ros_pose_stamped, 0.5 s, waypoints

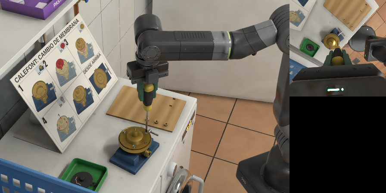R 482 -222 244, 0 0 -100, -100 4 0, 29. Camera 923 725 1152, -31 -68 -66, -91 40 1
pose: {position: {x: 0.4823, y: -0.2216, z: 0.2442}, orientation: {x: 0.693, y: -0.721, z: 0.000, w: 0.002}}
gripper: {position: 0.0288}

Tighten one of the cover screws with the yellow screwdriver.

pose: {position: {x: 0.4824, y: -0.2211, z: 0.2372}, orientation: {x: 0.471, y: -0.882, z: 0.000, w: 0.002}}
gripper: {position: 0.0194}
